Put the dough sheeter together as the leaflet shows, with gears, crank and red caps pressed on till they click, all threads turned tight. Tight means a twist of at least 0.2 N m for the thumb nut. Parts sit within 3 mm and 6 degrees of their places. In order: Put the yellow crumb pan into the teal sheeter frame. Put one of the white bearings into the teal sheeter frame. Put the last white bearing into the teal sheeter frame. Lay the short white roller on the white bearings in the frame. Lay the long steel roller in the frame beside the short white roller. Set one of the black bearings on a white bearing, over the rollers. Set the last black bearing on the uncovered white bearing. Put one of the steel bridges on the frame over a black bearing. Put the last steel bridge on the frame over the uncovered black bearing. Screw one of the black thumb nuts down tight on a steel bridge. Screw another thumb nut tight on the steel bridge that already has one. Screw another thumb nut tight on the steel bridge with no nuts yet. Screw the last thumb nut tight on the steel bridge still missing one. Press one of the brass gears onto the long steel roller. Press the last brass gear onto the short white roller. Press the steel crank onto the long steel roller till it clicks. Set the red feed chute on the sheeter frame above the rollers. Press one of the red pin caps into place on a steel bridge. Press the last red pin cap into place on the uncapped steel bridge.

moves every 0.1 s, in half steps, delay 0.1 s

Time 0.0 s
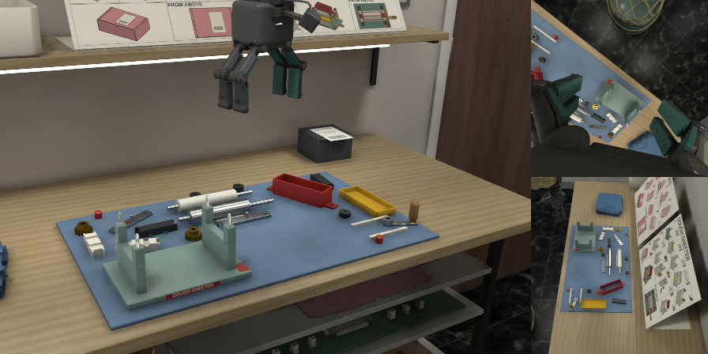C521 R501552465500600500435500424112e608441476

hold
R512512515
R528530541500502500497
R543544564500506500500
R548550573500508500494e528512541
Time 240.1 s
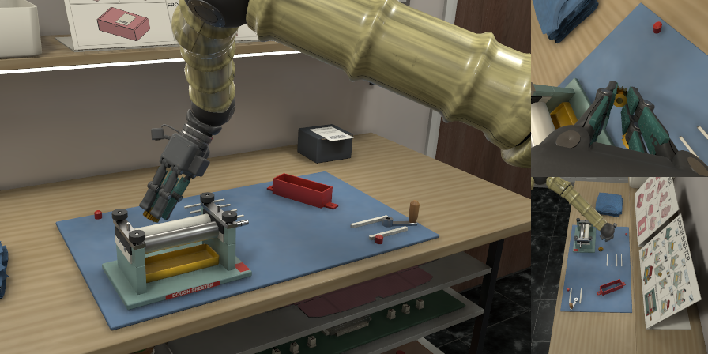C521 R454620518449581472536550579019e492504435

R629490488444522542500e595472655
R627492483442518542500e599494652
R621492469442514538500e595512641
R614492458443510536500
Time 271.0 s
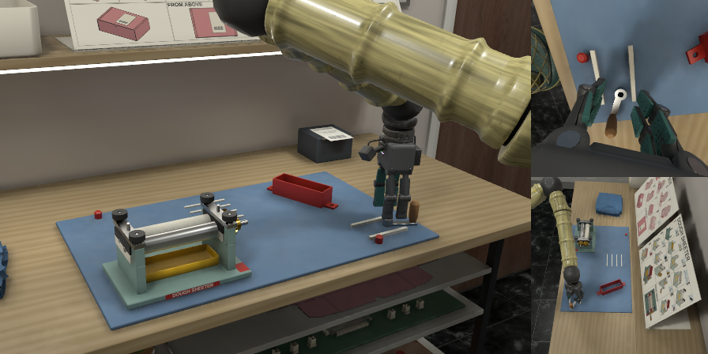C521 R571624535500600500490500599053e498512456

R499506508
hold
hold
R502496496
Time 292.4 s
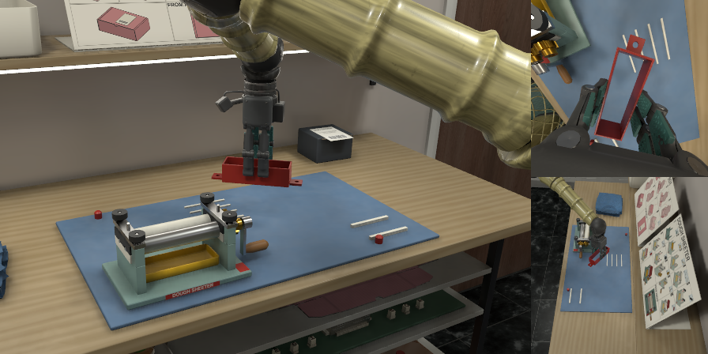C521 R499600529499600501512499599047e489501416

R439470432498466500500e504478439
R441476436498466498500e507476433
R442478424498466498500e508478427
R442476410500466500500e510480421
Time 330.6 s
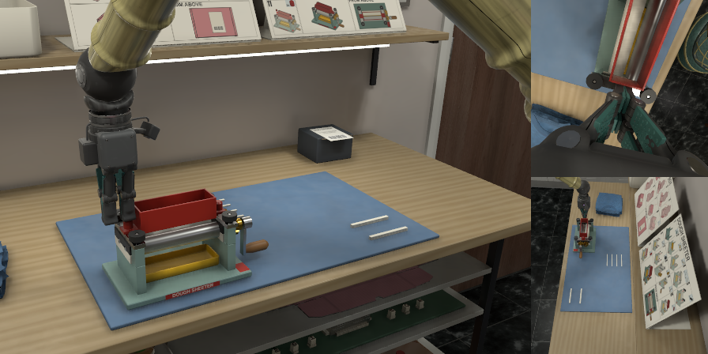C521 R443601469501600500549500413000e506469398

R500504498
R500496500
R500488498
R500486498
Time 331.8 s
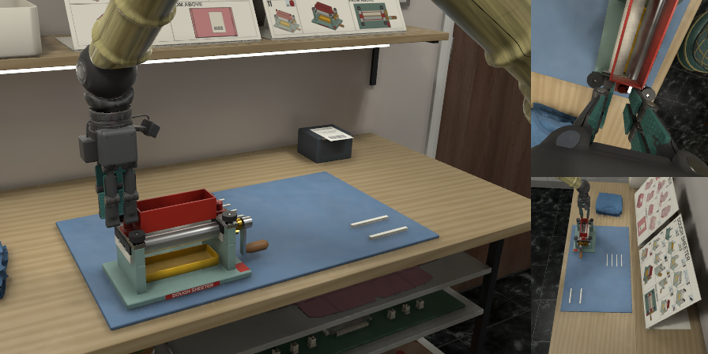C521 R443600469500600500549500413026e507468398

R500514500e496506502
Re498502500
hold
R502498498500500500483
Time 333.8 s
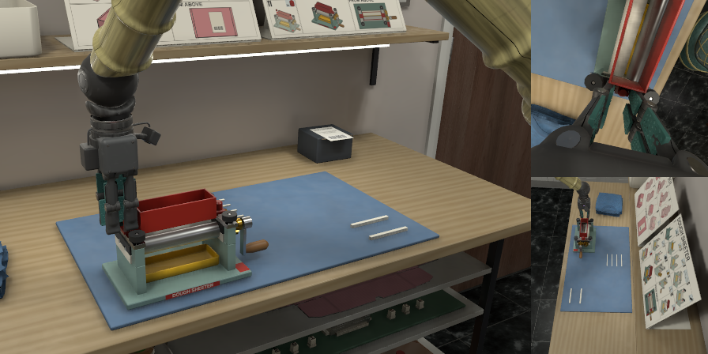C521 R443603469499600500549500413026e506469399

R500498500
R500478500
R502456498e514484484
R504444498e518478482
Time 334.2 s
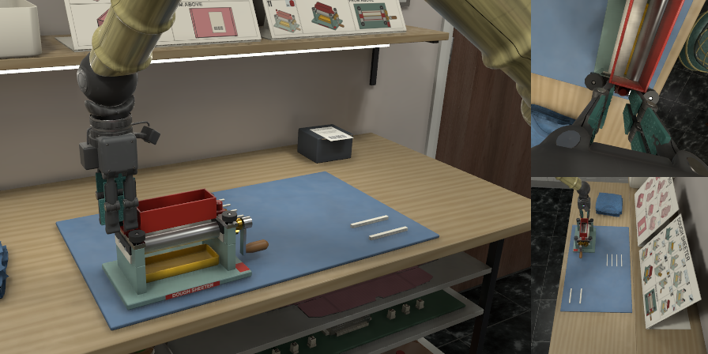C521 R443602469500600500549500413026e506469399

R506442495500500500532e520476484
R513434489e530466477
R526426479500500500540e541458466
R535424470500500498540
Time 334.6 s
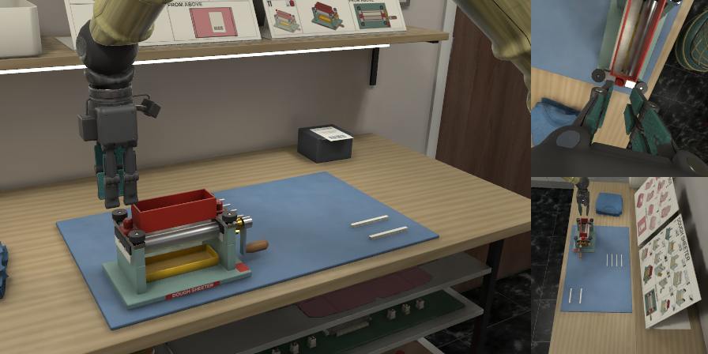C521 R444589468499600500549500413038e512463394

R537430468500500498518
R530448475
R520464482500500500500
R511482491
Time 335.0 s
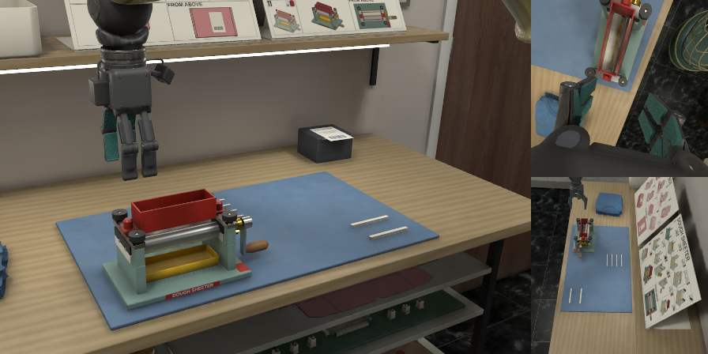C521 R451576462500600500549500413080e521454387

hold
hold
R500500500
hold
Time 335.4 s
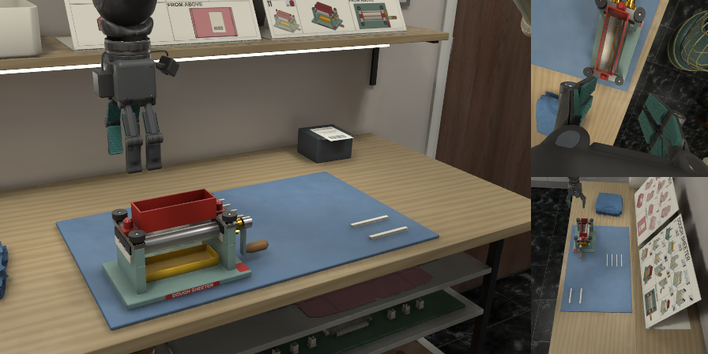C521 R453573461500600500549500413080e523452386

hold
hold
hold
hold
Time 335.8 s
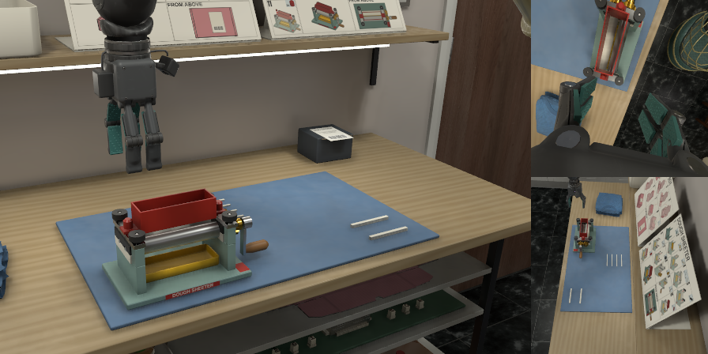C521 R453572461500600500549500413080e523452386

hold
hold
hold
hold
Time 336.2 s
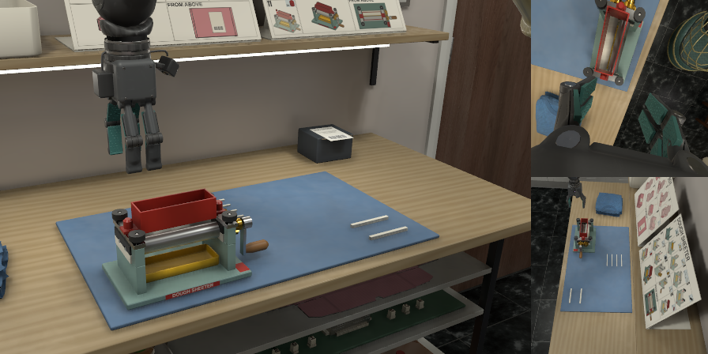C521 R453572461500600500549500413080e523452386

hold
hold
hold
hold
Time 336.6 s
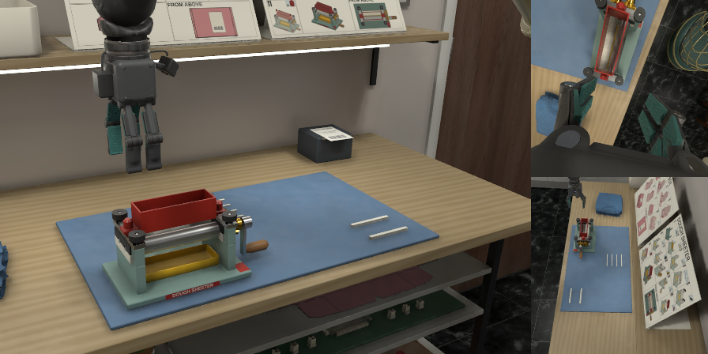C521 R453572461500600500549500413080e523452386

done
